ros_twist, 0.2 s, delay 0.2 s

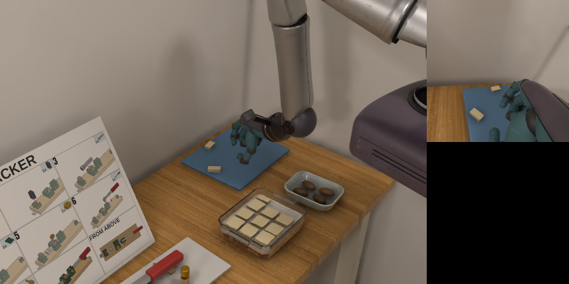R 509 95 80, 29 29 -91, 90 -41 16, 22, tips 17 21 106, 17 72 107, 6 44 74, -10 40 66, -21 39 59. Camera -405 953 935, 63 -54 -55, -64 -77 3

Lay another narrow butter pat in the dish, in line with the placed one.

twist: {linear: {x: 0.153, y: -0.040, z: 0.002}, angular: {x: 0.06, y: 0.15, z: -0.67}}
gripper: {position: 0.023}
thumb: {thumb_x: 0.000, thumb_y: 0.000, thumb_z: 0.000}
index: {index_x: 0.001, index_y: 0.005, index_z: 0.000}
middle: {middle_x: 0.000, middle_y: 0.000, middle_z: 0.000}
ring: {ring_x: 0.000, ring_y: 0.000, ring_z: 0.000}
little: {little_x: 0.000, little_y: 0.000, little_z: 0.000}
